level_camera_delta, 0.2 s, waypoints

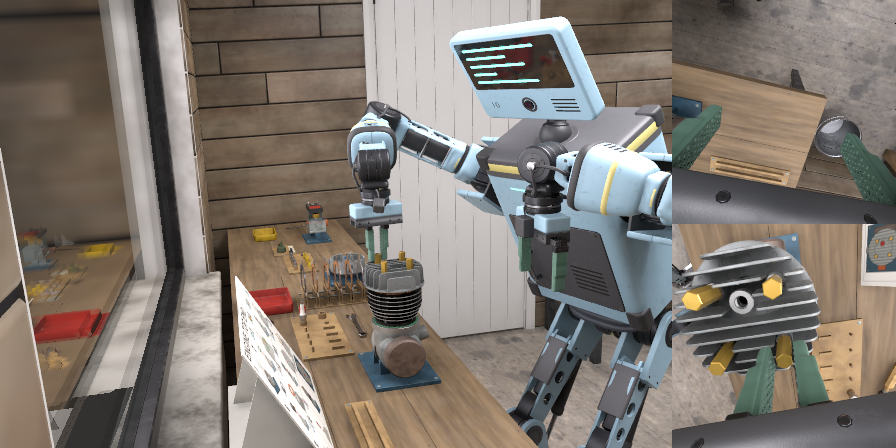R 74 394 1361, 0 100 0, -96 0 -26, 19. L 359 370 1089, 0 100 1, 19 1 -98, 110. Base. Camera 672, -1 23 97, 100 6 0

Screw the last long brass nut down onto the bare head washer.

R500500500500499500508 L500500500 B500500500
